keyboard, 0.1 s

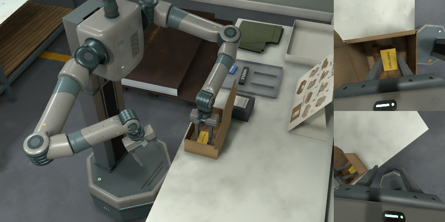R -120 1309 1031, 25 97 8, -89 26 -37, 84. L 123 1455 1259, 0 100 0, -94 0 34, 51. Base. Camera 2290, -3 71 71, 100 4 0

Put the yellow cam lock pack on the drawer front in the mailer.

L> x3
